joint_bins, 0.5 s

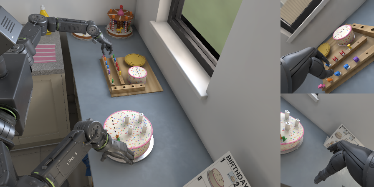R joints 130 72 -120 130 72 -69 61, 462 -259 1133, 0 0 -100, 100 0 0, 81, tips 13 -10 103, 18 89 104, 3 90 105, -11 90 102, -24 88 86. L joints 108 89 -118 79 95 -44 -3, 484 592 1017, 0 -1 -100, -99 -13 0, 11, tips 13 -23 104, 13 -56 106, 5 -37 63, -8 -34 55, -19 -34 49. Torso joints 782. Base. Camera 371 -753 1909, 20 72 -67, 98 -16 12

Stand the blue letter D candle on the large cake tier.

128 128 128 128 128 128 128 255 128 128 128 128 128 128 128 128 128 128 128 128 128 128 128 112 121 123 117 147 146 114 35 128 128 128 128 128 128 128 128 128 128 128 128 128 128 128 128 128 128 128
